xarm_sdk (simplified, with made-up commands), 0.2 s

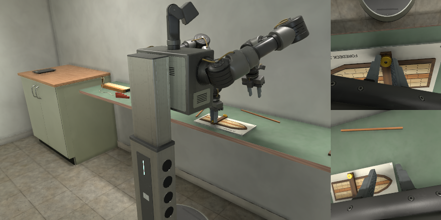R 494 -191 204, 38 2 -92, 7 -100 0, 42. L 353 -15 45, 1 0 -100, 25 97 0, 23. Base. Camera -844 -924 651, 63 70 -34, 74 -68 -4
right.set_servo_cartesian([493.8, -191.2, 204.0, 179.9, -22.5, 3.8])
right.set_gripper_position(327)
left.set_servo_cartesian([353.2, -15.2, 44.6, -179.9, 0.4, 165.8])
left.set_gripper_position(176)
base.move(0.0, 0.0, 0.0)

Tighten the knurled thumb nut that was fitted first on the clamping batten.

right.set_servo_cartesian([493.1, -190.7, 204.4, 179.8, -22.5, 3.8])
left.set_servo_cartesian([350.0, -13.6, 44.7, -180.1, -0.1, 166.2])
left.set_gripper_position(109)
